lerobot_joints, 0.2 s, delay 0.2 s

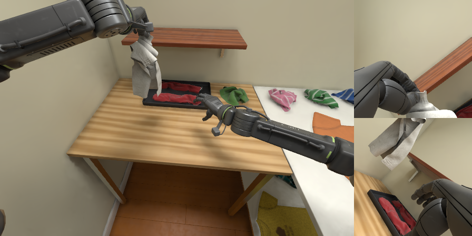R joints 70 44 -86 104 10 -25 70, 605 -41 1040, 47 38 -80, 65 47 60, 70, tips 12 -2 105, 18 80 105, 3 80 105, -11 81 102, -23 80 90. L joints 111 45 -91 100 46 -59 69, 655 157 1299, 57 -9 -82, -82 0 -57, 0, tips 14 -40 101, 16 -48 105, 3 -47 104, -10 -43 102, -23 -45 92. Torso joints 779. Base. Head 6 45. Camera 136 8 1452, 71 7 -70, 10 -100 0
{"right_j1.pos": 70.4, "right_j2.pos": 43.9, "right_j3.pos": -85.7, "right_j4.pos": 104.3, "right_j5.pos": 10.2, "right_j6.pos": -24.8, "right_j7.pos": 70.0, "right_grip.pos": 86, "right_thumb_x.pos": 12.2, "right_thumb_y.pos": -1.8, "right_thumb_z.pos": 104.6, "right_index_x.pos": 18.1, "right_index_y.pos": 80.2, "right_index_z.pos": 105.2, "right_middle_x.pos": 3.0, "right_middle_y.pos": 80.4, "right_middle_z.pos": 105.2, "right_ring_x.pos": -11.0, "right_ring_y.pos": 80.8, "right_ring_z.pos": 102.2, "right_little_x.pos": -22.8, "right_little_y.pos": 79.6, "right_little_z.pos": 89.9, "left_j1.pos": 111.3, "left_j2.pos": 45.0, "left_j3.pos": -91.0, "left_j4.pos": 99.8, "left_j5.pos": 46.4, "left_j6.pos": -59.1, "left_j7.pos": 68.9, "left_grip.pos": 0, "left_thumb_x.pos": 13.6, "left_thumb_y.pos": -40.2, "left_thumb_z.pos": 101.0, "left_index_x.pos": 16.5, "left_index_y.pos": -48.1, "left_index_z.pos": 104.9, "left_middle_x.pos": 3.1, "left_middle_y.pos": -47.0, "left_middle_z.pos": 104.2, "left_ring_x.pos": -10.5, "left_ring_y.pos": -42.6, "left_ring_z.pos": 102.0, "left_little_x.pos": -22.6, "left_little_y.pos": -44.9, "left_little_z.pos": 91.8, "t1.pos": 778.8, "forward.pos": 0.0, "left.pos": 0.0, "turn_left.pos": 0.0, "pan.pos": 5.6, "tilt.pos": 44.6}

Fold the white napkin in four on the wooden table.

{"right_j1.pos": 73.7, "right_j2.pos": 41.7, "right_j3.pos": -88.0, "right_j4.pos": 102.3, "right_j5.pos": 18.1, "right_j6.pos": -27.6, "right_j7.pos": 74.1, "right_grip.pos": 81, "right_thumb_x.pos": 12.7, "right_thumb_y.pos": 2.2, "right_thumb_z.pos": 105.1, "right_index_x.pos": 17.6, "right_index_y.pos": 77.3, "right_index_z.pos": 105.7, "right_middle_x.pos": 3.0, "right_middle_y.pos": 79.4, "right_middle_z.pos": 105.2, "right_ring_x.pos": -10.9, "right_ring_y.pos": 80.3, "right_ring_z.pos": 102.1, "right_little_x.pos": -22.8, "right_little_y.pos": 80.6, "right_little_z.pos": 89.9, "left_j1.pos": 110.4, "left_j2.pos": 42.3, "left_j3.pos": -91.3, "left_j4.pos": 97.8, "left_j5.pos": 45.1, "left_j6.pos": -60.4, "left_j7.pos": 70.7, "left_grip.pos": 0, "left_thumb_x.pos": 16.2, "left_thumb_y.pos": -58.3, "left_thumb_z.pos": 90.8, "left_index_x.pos": 16.5, "left_index_y.pos": -32.2, "left_index_z.pos": 98.1, "left_middle_x.pos": 4.3, "left_middle_y.pos": -41.6, "left_middle_z.pos": 101.8, "left_ring_x.pos": -10.5, "left_ring_y.pos": -43.4, "left_ring_z.pos": 102.0, "left_little_x.pos": -22.6, "left_little_y.pos": -44.8, "left_little_z.pos": 91.8, "t1.pos": 779.3, "forward.pos": 0.2, "left.pos": 0.0, "turn_left.pos": 0.0, "pan.pos": 5.6, "tilt.pos": 44.8}
